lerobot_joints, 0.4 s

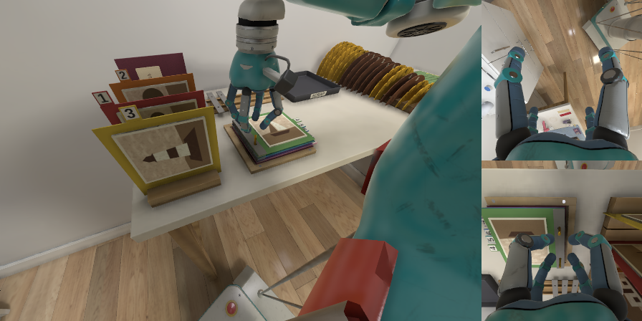R joints 32 60 -41 131 67 -98 42, 322 -279 62, 0 1 -100, 92 39 0, 33, tips 0 -24 122, 22 0 122, 0 22 122, -22 0 122. L joints 81 105 -58 110 -67 103 -62, 343 467 347, 0 1 -100, 0 -100 -1, 126, tips 0 73 123, 73 0 123, 0 -73 123, -73 0 123. Torso joints 475. Base. Head -45 46. Camera 133 -57 247, 49 -49 -72, -71 -71 0
{"right_j1.pos": 31.8, "right_j2.pos": 60.1, "right_j3.pos": -41.4, "right_j4.pos": 130.6, "right_j5.pos": 66.6, "right_j6.pos": -98.4, "right_j7.pos": 42.1, "right_grip.pos": 26, "right_thumb_x.pos": 0.0, "right_thumb_y.pos": -24.0, "right_thumb_z.pos": 122.1, "right_index_x.pos": 22.4, "right_index_y.pos": 0.0, "right_index_z.pos": 121.7, "right_middle_x.pos": 0.0, "right_middle_y.pos": 22.4, "right_middle_z.pos": 121.7, "right_ring_x.pos": -22.4, "right_ring_y.pos": 0.0, "right_ring_z.pos": 121.6, "left_j1.pos": 80.5, "left_j2.pos": 104.8, "left_j3.pos": -58.3, "left_j4.pos": 109.5, "left_j5.pos": -67.2, "left_j6.pos": 103.1, "left_j7.pos": -62.0, "left_grip.pos": 100, "left_thumb_x.pos": 0.0, "left_thumb_y.pos": 72.7, "left_thumb_z.pos": 123.1, "left_index_x.pos": 72.8, "left_index_y.pos": 0.0, "left_index_z.pos": 123.1, "left_middle_x.pos": 0.0, "left_middle_y.pos": -72.8, "left_middle_z.pos": 123.1, "left_ring_x.pos": -72.8, "left_ring_y.pos": 0.0, "left_ring_z.pos": 123.1, "t1.pos": 474.8, "forward.pos": 0.0, "left.pos": 0.0, "turn_left.pos": 0.0, "pan.pos": -45.0, "tilt.pos": 45.9}

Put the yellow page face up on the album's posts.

{"right_j1.pos": 46.9, "right_j2.pos": 60.5, "right_j3.pos": -39.1, "right_j4.pos": 133.3, "right_j5.pos": 82.2, "right_j6.pos": -99.3, "right_j7.pos": 51.2, "right_grip.pos": 31, "right_thumb_x.pos": 0.0, "right_thumb_y.pos": -26.5, "right_thumb_z.pos": 123.3, "right_index_x.pos": 26.2, "right_index_y.pos": 0.0, "right_index_z.pos": 122.9, "right_middle_x.pos": 0.0, "right_middle_y.pos": 26.2, "right_middle_z.pos": 122.9, "right_ring_x.pos": -26.3, "right_ring_y.pos": 0.0, "right_ring_z.pos": 122.8, "left_j1.pos": 80.5, "left_j2.pos": 104.8, "left_j3.pos": -58.3, "left_j4.pos": 109.5, "left_j5.pos": -67.2, "left_j6.pos": 103.0, "left_j7.pos": -62.1, "left_grip.pos": 100, "left_thumb_x.pos": 0.0, "left_thumb_y.pos": 72.7, "left_thumb_z.pos": 123.1, "left_index_x.pos": 72.8, "left_index_y.pos": 0.0, "left_index_z.pos": 123.1, "left_middle_x.pos": 0.0, "left_middle_y.pos": -72.8, "left_middle_z.pos": 123.1, "left_ring_x.pos": -72.8, "left_ring_y.pos": 0.0, "left_ring_z.pos": 123.1, "t1.pos": 474.8, "forward.pos": -0.1, "left.pos": 0.0, "turn_left.pos": 0.0, "pan.pos": -44.9, "tilt.pos": 45.9}
